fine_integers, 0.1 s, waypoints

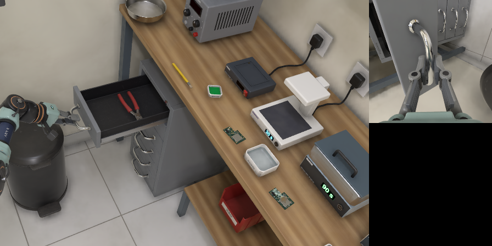R 319 259 36, 82 0 -57, -57 0 -82, 11. Camera 29 -680 1199, 43 50 -75, 86 -48 16
31887,25850,3559,-16408,16414,-8609,1114

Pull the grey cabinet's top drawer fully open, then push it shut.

47075,25916,3444,-16440,16484,-8569,38
